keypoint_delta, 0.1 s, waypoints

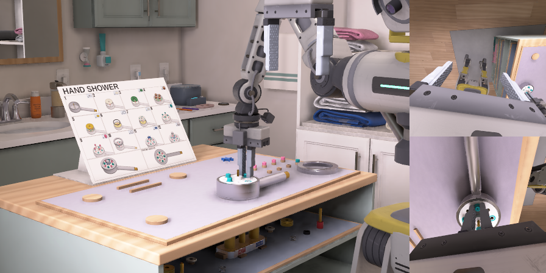R 106 378 1586, 0 100 1, 83 0 -55, 12. L 144 65 999, 0 100 0, -54 0 84, 110. Base. Camera 442, 0 18 98, 100 0 0

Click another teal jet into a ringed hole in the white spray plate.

R500497500509500492490500504 L500500500 B500500500
